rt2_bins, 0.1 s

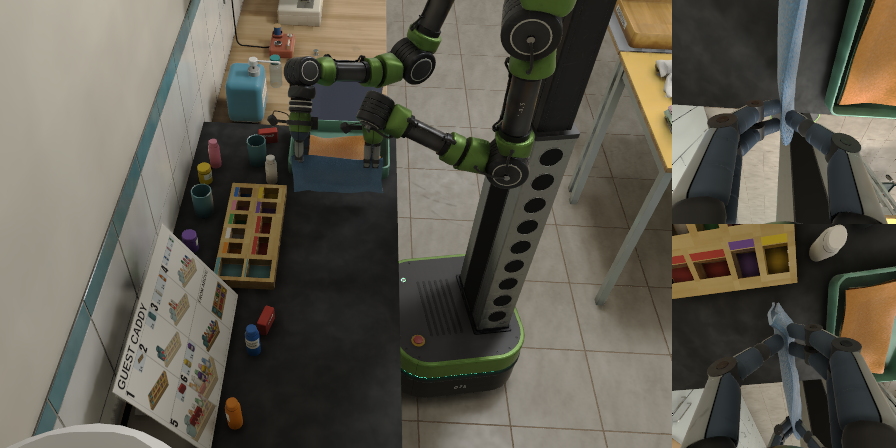R 538 15 176, 0 0 -100, -20 -98 0, 2, tips 0 -8 142, 12 11 145, -12 10 144. L 352 51 176, 0 1 -100, -20 -98 0, 2, tips 0 9 142, 12 -10 145, -12 -9 144. Base. Camera 646 1377 1416, -10 -66 -74, -99 13 2

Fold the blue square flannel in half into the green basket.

0 128 128 128 128 128 128 255 128 128 128 128 128 128 128 128 128 128 128 128 128 128 128 255 128 128 128 128 128 128 128 128 128 126 116 128
